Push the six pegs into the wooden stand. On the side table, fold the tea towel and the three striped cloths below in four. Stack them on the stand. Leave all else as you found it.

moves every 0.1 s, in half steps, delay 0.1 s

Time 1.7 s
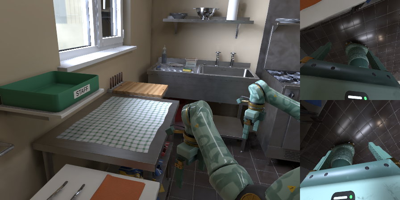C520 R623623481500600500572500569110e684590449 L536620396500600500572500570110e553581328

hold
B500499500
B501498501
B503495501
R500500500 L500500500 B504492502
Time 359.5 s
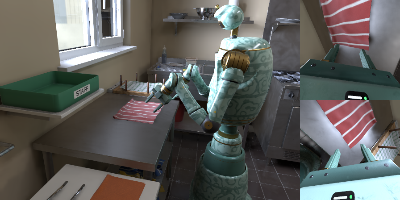C520 R535615597442580517438444556064e612620616 L502616541441579516561557445064e576617494

Re474496542
R499500499497502500504e475494532 L496496504497504500504
R490498493487512496500e483494492 L478496515489514497500
R486498489483518495500e485494472 L469498520484518496500
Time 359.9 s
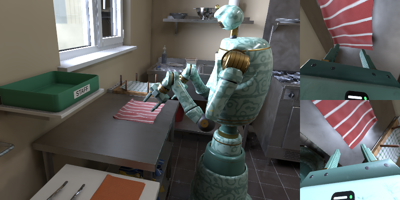C520 R534615596444581516440447560068e607619621 L500616542443581516559554440068e573616495

R491498492490512496500e479492502 L481498515490512499500
Re471490539
Re466486556 L503498500500500500500
R501500499e463482559
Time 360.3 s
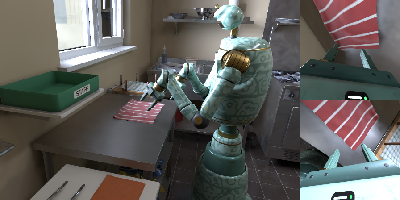C520 R532615595447584514444453569068e602617622 L495616545446583515555548431068e567614498

Re462476560
Re458470562
Re453462563 L500498500
Re449452565
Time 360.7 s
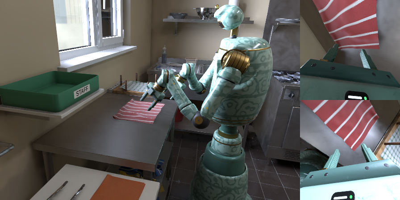C520 R532615594447583515445453569068e594612635 L496616545446583515555548432068e567614498

Re445440566
Re443432562
Re445424555
R501500499499498499500e449418548
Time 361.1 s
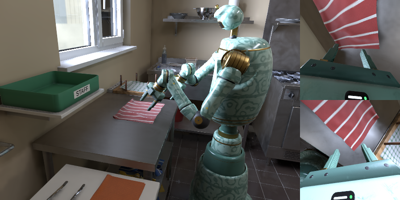C520 R532615595447583515445453569068e582600649 L495616545446583515555548432068e567614498

Re451414539
Re453412529
R499498499497502497503e461422518 L496500504497502500503
R491498492490514496500e475454501 L481500515490514499500
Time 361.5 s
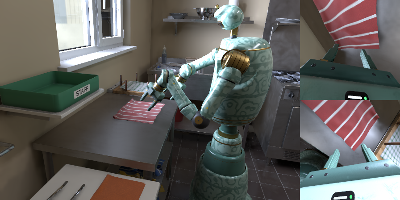C520 R532615595446583514445453569068e572582657 L495616545446583515555548432068e567614498

R484500485483524495503 L467500526484524496500
R481502479481528493500 L461502532483528495500
R481504479483528495500 L463502536483530495505
R481502476484528496500 L465502536483530495500
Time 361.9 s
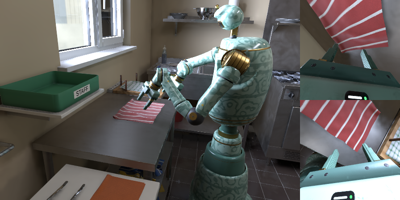C520 R530615593451586514453460579074e568576655 L490616549449585514547541422071e559609500

R481504476483528495505 L468502536484528493500
R481504474483528495500 L468504539484528493500
R480506472483530495500 L468506542484530496505
R478508471484530496500 L471506542484530496500
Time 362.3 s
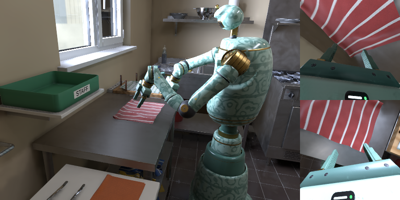C520 R525617587458590513473474593079e565576649 L482617559458590513528526408076e549602506

R478508471484528496505 L471506542486530495500
R480508469484528496500 L470508543484530496500
R477512469484528496500 L471512544484530496504
R475516471484528496500 L471514544486530495500
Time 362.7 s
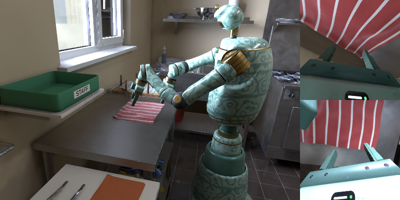C520 R519619580464593511494486599084e563577642 L475620568464593510506514401081e541593513

R475520471486528495500 L474520544487530496500
R475528471487526496500 L477528544489528497500
R478534476490524496500 L481534540491524497500
R484530482493518499500 L487530531494518497500
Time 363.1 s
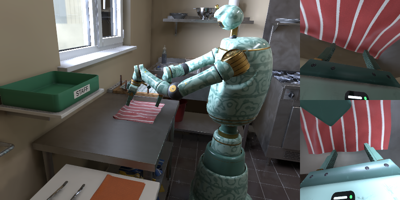C520 R514624574470595508515496599084e562579634 L469625577469595508485503401085e537584523

R488522486494512500500 L491520521496512499500
L496510510
R499502499
hold
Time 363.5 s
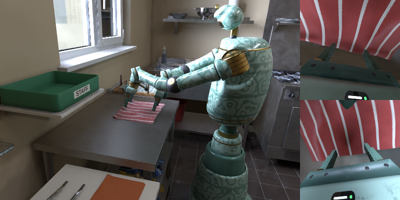C520 R511629571472596507525500597084e562581630 L467630582472596507476500403085e536578530

hold
R500502500 L499504499
R497508500 L497510497
R497516500 L498514496
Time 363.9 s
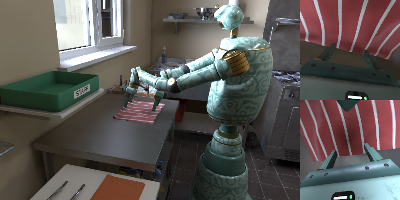C520 R511629571471596507525500597084e563581630 L467630582472596507476500403085e536579530

R497520500 L497518494
R499522499 L498522496
R501520499 L500520497
R501516501 L501516499
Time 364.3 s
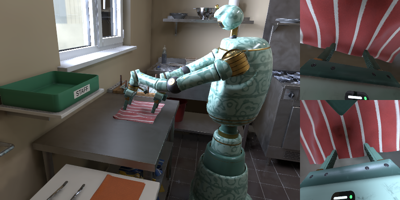C520 R510633571472596507525500597084e563583629 L466634581472596507476500403085e536579530

R500510500 L500510500
L501504501
R500504500
hold
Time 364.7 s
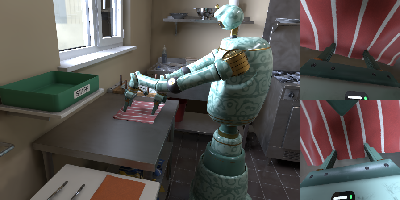C520 R510635571471596507525500597084e564584628 L466636581471596507476500403085e536579530

hold
L500504500
R500506500500500500492 L500504500500500500492
hold
R500506500499500499492 L500504500501500499492
hold
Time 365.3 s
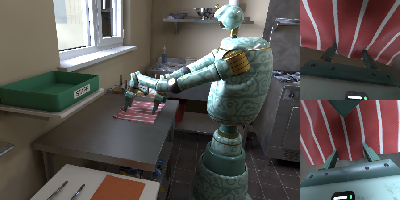C520 R510635571471595508525500597076e564584628 L466637581471596507476500403078e536579530

R501506501500500500492 L500504500500500500492
hold
R500506500500500500492 L500504500500500500492
hold
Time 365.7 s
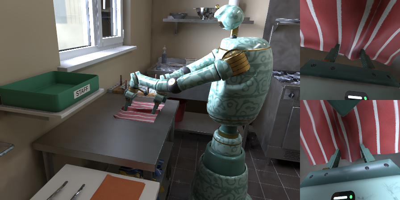C520 R510635571471595508525500597060e564584628 L466637581471596507475500403063e536579530

R500506500499500499492 L500504500500500500492
hold
R501506501500500500492 L501504499501500499492
hold
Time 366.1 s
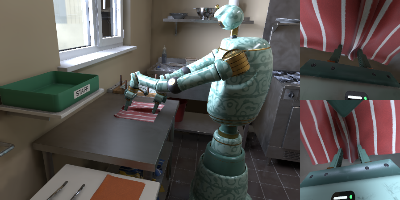C520 R510635571472596507525500597045e564584628 L466637581471595507475500403047e536579530

R501506501500500500492 L499504499500500500492
hold
R500506500500500500492 L500504500500500500492
hold
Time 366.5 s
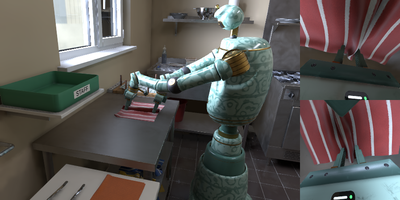C520 R510635571471595507525500597029e564584629 L466637581471595507475500403031e536579530

R501506501500500500492 L501504499500500500492
hold
R500506500500500497494 L499504499499500499493
hold
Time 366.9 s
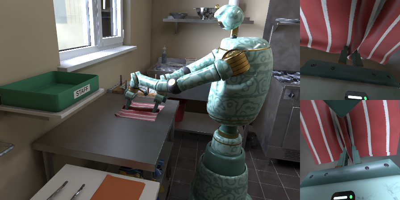C520 R510635571471595507525500597014e564584629 L466637581471595507475500403016e537580530

R500506500500500500497 L500506500500500500496
hold
R503506500500500500497 L500506500500500500497
hold
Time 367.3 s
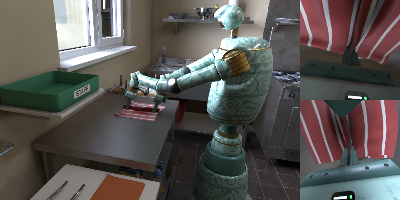C520 R510635571471595507525500597005e564584629 L466636581471595507475500403005e536579530

hold
hold
R503492500 L500492497
R503476500 L499474499
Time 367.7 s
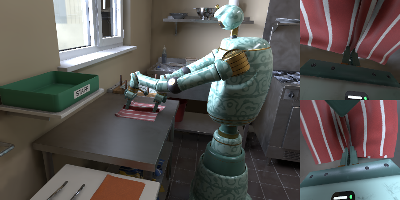C520 R510635571470595507525500597004e564584629 L466636581471596507475500403004e536579530

R500456500 L500454500
R500444500 L503442500
R503440500 L503438500
R503440500501500499500 L501438499
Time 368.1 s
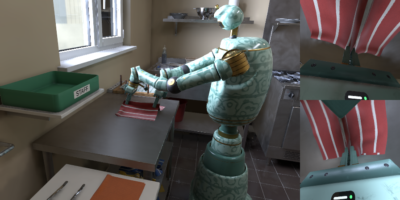C520 R510625571471595507525501597004e562581630 L466626581471595507475500403004e535579529

R503440500 L503438500
R506438497 L504438498
R507438496 L508440497
R508440494 L510440496e487478488
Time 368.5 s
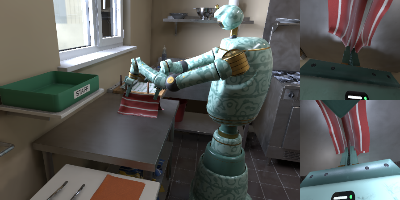C520 R511612571471595507525500597004e559574630 L467613581471596507475500403004e534576528

R513442490497500500500 L513440490497500500500e484476482
R518446484 L518446484494500500500e485482481
R526454475494500500500 L528454477494500500500e490494473
R533464465493500502500 L533464468492500500500
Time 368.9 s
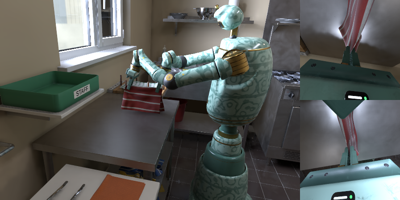C520 R514600568471596505525502597004e556566631 L470601579470595505475498403004e531572525

R537472458493500502500 L537472461492500500500
R539478457493500502500 L540478458492500500500
R539484454490500502500e498498479 L540486455490500502500e492500448
R539490451489500503500e501508476 L537494452487500502500e484478432
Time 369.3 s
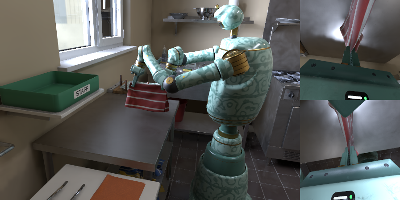C520 R521594559469595500525508596004e554561628 L478595570469595500475492403004e530575517

R536496448487498502500 L536498448486500500500e481462427
R533500446486498503500 L534498444486500500500e483456428
R529500450486500503500 L529502447486498500500e489456437
R523498458487500502500 L524502454489498500500e493460449
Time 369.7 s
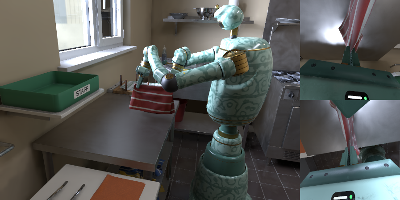C520 R529594548467594491524518595004e555563622 L485594559466594491475482405004e527568502

R519498466490500502500 L518500464492500500500e495468462
R512500476493500502500 L514502474493500499500e497478475
R507500487 L507502484
hold
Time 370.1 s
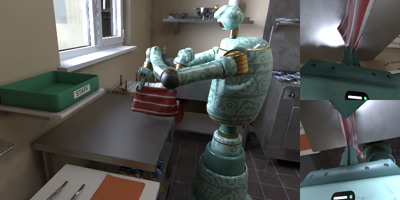C520 R532594541466593485524524594004e555565618 L488595552466593485476476406004e526562493

hold
L501498501499500501500
hold
hold
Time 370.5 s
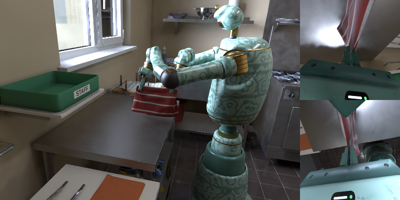C520 R532594541466593485524524594004e555565618 L488595552466593485476476406004e526561493

hold
hold
hold
hold
